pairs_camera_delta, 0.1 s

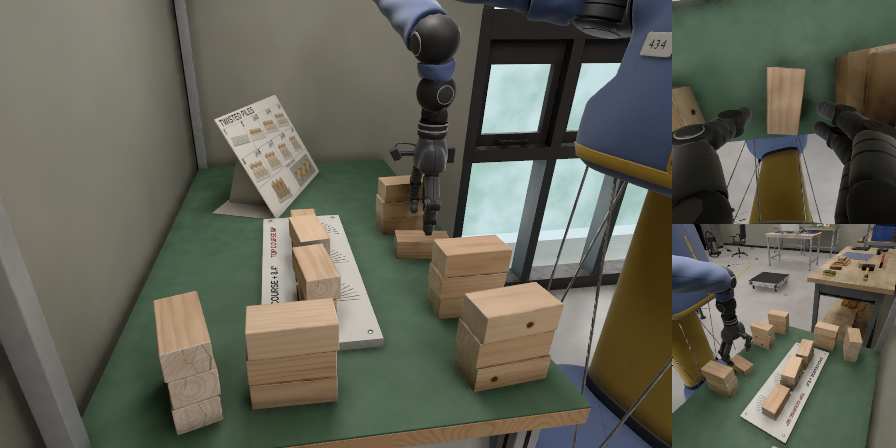R 198 -21 945, 0 90 43, 3 -43 90, 85, tips 0 -55 177, 15 53 178, -15 53 178. Base. Camera 486, 0 -90 -43

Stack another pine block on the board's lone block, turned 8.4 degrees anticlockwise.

position x=+1 y=+6 z=+4 rotation rx=-0.1 ry=-0.2 rz=+0.0 grip=+1 thumb thumb_x=+0 thumb_y=+0 thumb_z=+0 index index_x=+0 index_y=+0 index_z=+0 middle middle_x=+0 middle_y=+0 middle_z=+0
